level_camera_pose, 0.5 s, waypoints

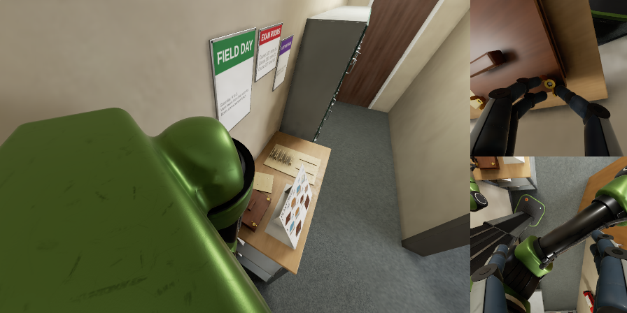R 285 200 -222, 1 100 0, 87 -1 -49, 126, tips 0 -75 146, 12 74 147, -12 74 147. L -9 943 441, 15 97 20, -86 23 -46, 17, tips 0 20 145, 12 -20 148, -12 -9 144. Base. Head 66 46. Camera 1827, 0 72 70, 100 0 0
R571550194501600500587499451126t500500500i500500500m500500500 L498736360515597520414523454017t500500500i500500500m500500500 B500500500 E500500

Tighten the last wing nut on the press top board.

L502726362517593534425534444026t500503500i500498500m500488502
